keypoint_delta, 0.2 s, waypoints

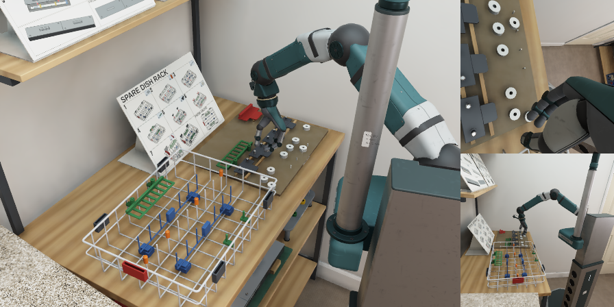R 104 856 1233, -46 85 -24, 88 46 -5, 18, tips 15 31 124, 23 63 125, 7 63 125. Base. Camera 998, 0 58 81, 100 0 0

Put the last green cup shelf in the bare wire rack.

R499500499505502501497498501t500500500i500500500m500500500 B548503568
